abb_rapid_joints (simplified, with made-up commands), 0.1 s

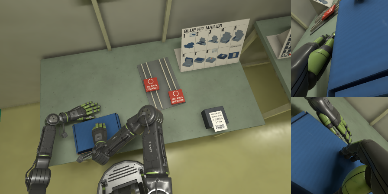R joints 83 17 -118 121 26 -87 118, 397 -16 890, 12 1 -99, 99 2 12, 96, tips 16 -13 123, 21 102 125, 4 103 126, -13 103 121, -28 102 104. L joints 44 12 -37 47 86 -63 -81, 558 43 802, 6 -28 -96, -16 94 -29, 28, tips 55 -104 74, 27 -143 97, 5 -151 106, -17 -145 97, -40 -123 85. Torso joints 476. Base. Camera 181 -221 1945, 32 -10 -94, -31 -95 0
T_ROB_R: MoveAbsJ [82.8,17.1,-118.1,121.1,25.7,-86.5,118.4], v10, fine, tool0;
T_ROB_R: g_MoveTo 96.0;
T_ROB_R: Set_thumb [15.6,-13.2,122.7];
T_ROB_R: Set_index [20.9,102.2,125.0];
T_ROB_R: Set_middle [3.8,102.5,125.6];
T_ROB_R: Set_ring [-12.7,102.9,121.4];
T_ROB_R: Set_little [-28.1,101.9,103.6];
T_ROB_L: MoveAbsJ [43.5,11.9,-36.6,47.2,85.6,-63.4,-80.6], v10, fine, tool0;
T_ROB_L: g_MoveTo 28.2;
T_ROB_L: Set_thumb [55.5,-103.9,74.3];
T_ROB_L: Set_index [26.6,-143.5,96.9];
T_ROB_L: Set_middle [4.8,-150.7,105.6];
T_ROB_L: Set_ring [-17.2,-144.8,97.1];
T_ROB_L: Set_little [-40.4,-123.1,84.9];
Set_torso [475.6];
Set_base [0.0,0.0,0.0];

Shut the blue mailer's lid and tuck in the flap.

T_ROB_R: MoveAbsJ [82.2,16.9,-116.7,120.6,28.1,-87.5,118.6], v60, fine, tool0;
T_ROB_R: g_MoveTo 75.2;
T_ROB_R: Set_thumb [18.8,11.9,128.0];
T_ROB_R: Set_middle [3.7,102.4,125.6];
T_ROB_R: Set_ring [-12.6,103.1,121.4];
T_ROB_R: Set_little [-28.0,101.9,103.1];
T_ROB_L: MoveAbsJ [43.6,11.9,-36.6,47.2,85.6,-63.5,-80.6], v10, fine, tool0;
T_ROB_L: g_MoveTo 28.6;
T_ROB_L: Set_thumb [55.7,-103.7,74.1];
T_ROB_L: Set_index [26.0,-143.5,96.9];
T_ROB_L: Set_middle [4.8,-153.6,101.4];
T_ROB_L: Set_ring [-17.1,-145.2,96.5];
T_ROB_L: Set_little [-40.6,-124.0,84.3];
Set_base [0.1,0.0,0.0];
